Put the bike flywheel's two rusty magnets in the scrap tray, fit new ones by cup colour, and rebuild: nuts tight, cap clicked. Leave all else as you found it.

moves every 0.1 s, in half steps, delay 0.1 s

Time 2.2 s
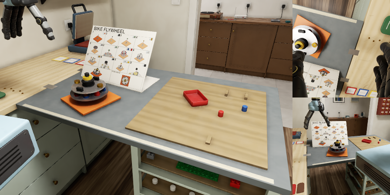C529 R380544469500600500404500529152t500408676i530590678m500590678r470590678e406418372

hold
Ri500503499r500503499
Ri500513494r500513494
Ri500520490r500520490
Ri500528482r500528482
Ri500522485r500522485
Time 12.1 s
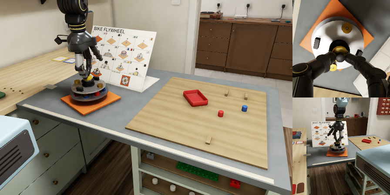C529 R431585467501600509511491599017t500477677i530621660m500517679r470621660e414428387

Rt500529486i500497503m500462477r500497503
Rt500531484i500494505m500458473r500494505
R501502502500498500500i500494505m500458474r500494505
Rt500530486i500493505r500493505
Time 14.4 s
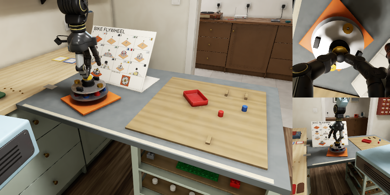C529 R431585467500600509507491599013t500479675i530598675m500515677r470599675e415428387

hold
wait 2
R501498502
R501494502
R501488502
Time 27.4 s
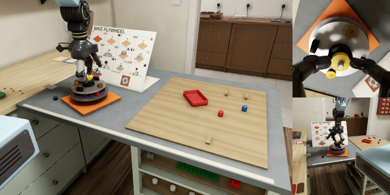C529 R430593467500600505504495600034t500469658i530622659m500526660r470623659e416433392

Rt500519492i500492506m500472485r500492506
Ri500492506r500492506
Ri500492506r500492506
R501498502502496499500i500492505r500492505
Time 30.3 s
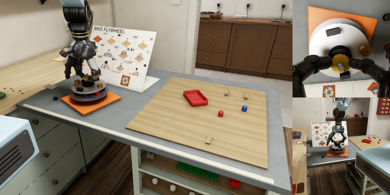C529 R430593466496600503422495562031t500470658i530596676m500524660r470594676e432434390

R504500507500498500500m500501500
Rt500500499
R502500506t500500499i500501499m500501499r500502499
R513500518t500496500i500505497m500505499r500506498
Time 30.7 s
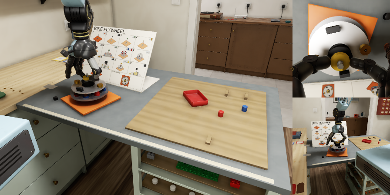C529 R430593467496600504421495561036t500468658i530597676m500527660r470594676e432434390

R526500531t500494500i500515491m500508499r500515492
R533500524498502501500i500516490m500507500r500517491
R527500498t500498500i500516489m500503500r500516490
R497500440t500501500i500514489r500514490
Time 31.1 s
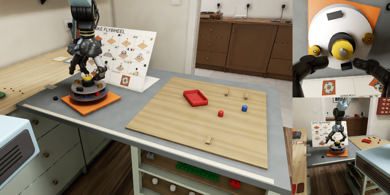C529 R435593472496600503421495562047t500463658i530611668m500533660r470610668e435437392

R464500397i500511492r500512491
R439498436i500507494r500509493
R441500513i500504497m500490498r500505496
R477502592m500497500
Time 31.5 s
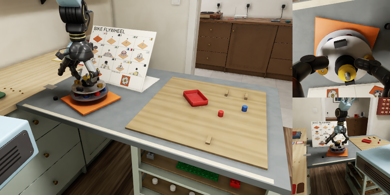C529 R427592459496600504421494562048t500464658i530623658m500535660r470624658e432431386

R523500619
R559496571t500505500
R556506492501498502500t500512498
R521500407t500505499r500501499
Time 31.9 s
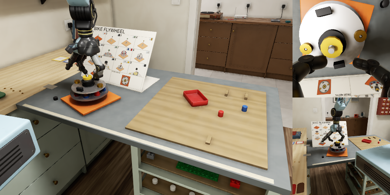C529 R433593475496600502422495562047t500462658i530625657m500533660r470624658e433438394

R477494379
R441500435t500499500
R440502516t500499500m500490497
R479502593m500497499
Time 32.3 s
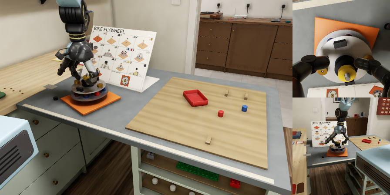C529 R427592459496600504421494562046t500465657i530625657m500534660r470623658e432431386

R526500619
R558498569t500504500
R555504491t500511498
R521500407t500505499
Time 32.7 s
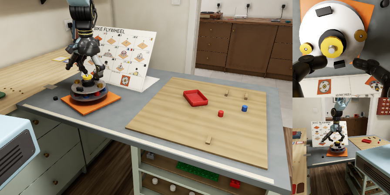C529 R433593475496600503422495562047t500462658i530625657m500533660r470623658e434438394

R477496379t500502500
R441500435
R438502516m500489498
R479502593m500497499
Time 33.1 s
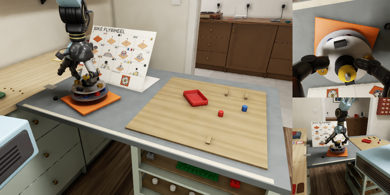C529 R427592459496600504421494562046t500465658i530625657m500534660r470623658e432431386

R526502619
R559498571m500501500
R555504491t500511498
R519498408t500505499
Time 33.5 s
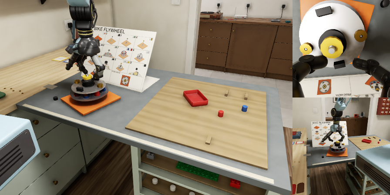C529 R433593475496600503422495562047t500463659i530625657m500533660r470623658e434438394

R477494379t500501499
R441500435
R439502517t500499500m500489498
R479502593m500496499e481536549
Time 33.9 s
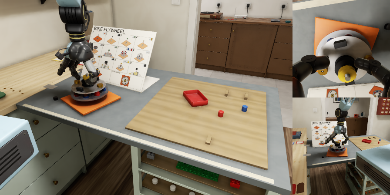C529 R427592459496600504421494562046t500465657i530625657m500535660r470623658e433431386

R526502619m500499500
R558498569
R555504491t500511498
R522498408t500505499
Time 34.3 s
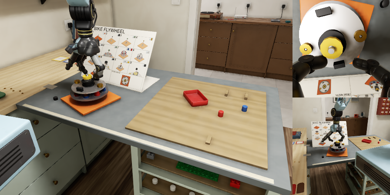C529 R433593475496600503422495562047t500462658i530625657m500533660r470623658e433438394

R478494380t500502500
R441500435
R440502516m500490497
R479502593m500497499
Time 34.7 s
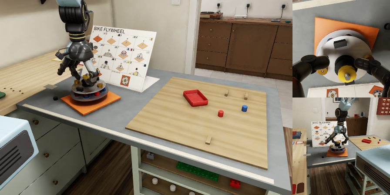C529 R427592459496600504421494562046t500465658i530625657m500535660r470623658e432431386

R526502619m500499500
R558498569
R555504491t500511498
R521498407t500505499
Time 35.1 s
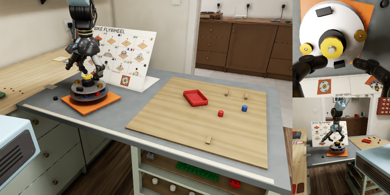C529 R433593475496600503422495562047t500463659i530625657m500533660r470623658e433438394

R478496380t500501499
R441500435
R439502517t500499500m500489497
R479502593m500497499
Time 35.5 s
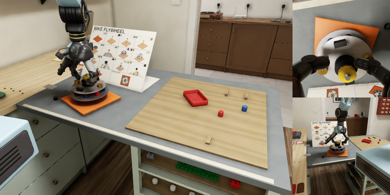C529 R427592459496600504421494562046t500465657i530625657m500534660r470623658e432431386

R525502617
R558498569
R555504491t500511498
R522498408t500505499
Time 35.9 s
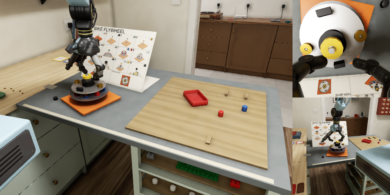C529 R433593475496600503422495562047t500462658i530625657m500532660r470623658e434438394

R478494380t500502500
R441500435
R438502516m500489497
R479502593m500497499
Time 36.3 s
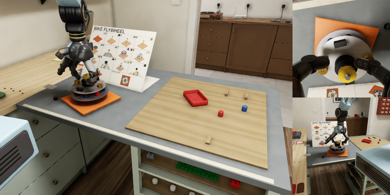C529 R427592459496600504421494562046t500465658i530625657m500534660r470623658e432431386

R526502619
R559498571m500501501
R556504492t500511498
R519498408t500505499
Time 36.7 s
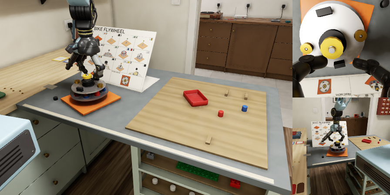C529 R433593475496600503422495562047t500463659i530625657m500533660r470623658e434438394

R475494380t500501499
R441500435m500496499
R440502516m500489497
R480502592m500496499e481534549
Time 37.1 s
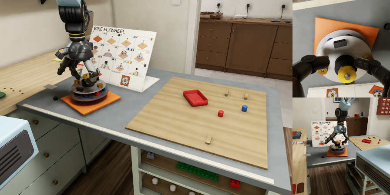C529 R427592459496600504421494562046t500465658i530625657m500535661r470623658e432431386

R522502623m500499499
R524498594m500501500
R500504544t500511498
Rt500505499
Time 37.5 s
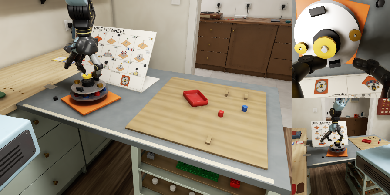C529 R429593478496600502422495562047t500462658i530625657m500533660r470623658e432439395

Rt500502500
R507502496
R530500477
R552498446
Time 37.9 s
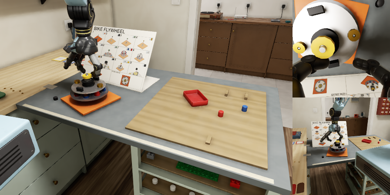C529 R429592478496600503421495561045t500465658i530625657m500533660r470623658e432439396

R526498403
R475500383
R439498436
R440500516m500490498
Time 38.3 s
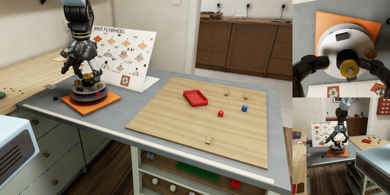C529 R430592458496600504421494562049t500465658i530625657m500538661r470623658e433432386

R477502594m500497499
R523502619m500499500
R561498569
R556502492t500512497
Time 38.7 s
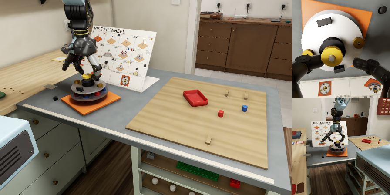C529 R430591475496600504422495562051t500458659i530625657m500533660r470623658e431436393

R519500408t500504499
R475496380
R442500436
R440502519m500491498
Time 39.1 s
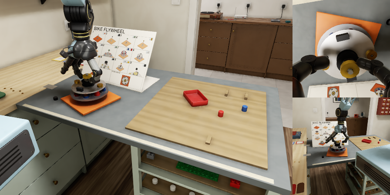C529 R430592458496600504421494562049t500465658i530625657m500537661r470623658e433432386

R479502593m500497499
R525502617m500499500
R548498570
R535502502t500511498
